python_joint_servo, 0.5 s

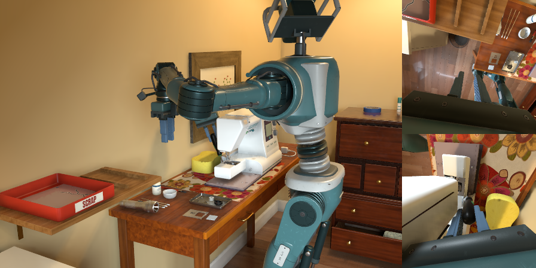R joints 81 36 -93 64 -92 98 98, 517 -300 949, -29 -15 -95, 89 33 -32, 25. L joints 91 77 -79 123 96 -99 46, 358 328 1095, 1 -1 -100, 1 -100 1, 24. Torso joints 470. Base. Camera -365 1397 1382, 48 -85 -21, -87 -49 -2
right.servo_j([1.414, 0.623, -1.630, 1.115, -1.608, 1.712, 1.714])
right.gripper.move(0.025)
left.servo_j([1.583, 1.348, -1.379, 2.140, 1.683, -1.733, 0.808])
left.gripper.move(0.024)
torso.move(0.470)
base.move(0.000, 0.000, 0.000)

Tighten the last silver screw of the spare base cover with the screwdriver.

right.servo_j([1.422, 0.621, -1.650, 1.112, -1.599, 1.701, 2.798])
right.gripper.move(0.000)
left.servo_j([1.586, 1.345, -1.377, 2.138, 1.686, -1.738, 0.810])
left.gripper.move(0.025)
torso.move(0.469)
